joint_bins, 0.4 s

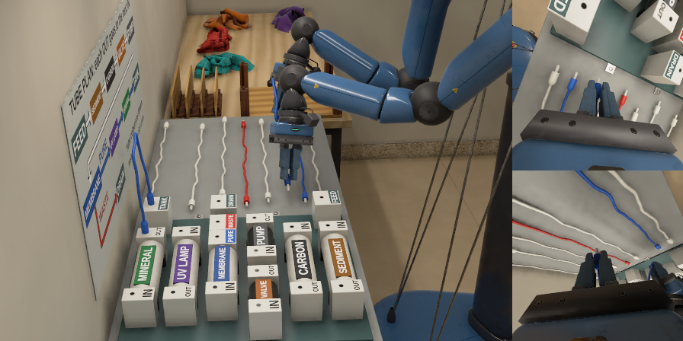R joints 32 -1 123 26 -105 -49, 447 -335 120, 44 23 -87, -45 89 0, 13. L joints -43 33 67 -27 -103 -58, 538 -73 75, 24 37 -90, 97 -13 21, 12. Torso joints 726. Base. Camera 1103 1200 848, -31 -82 -48, -93 37 -3

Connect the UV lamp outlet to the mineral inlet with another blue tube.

77 147 113 115 136 159 1 155 134 154 173 110 124 0 128 128 128 128
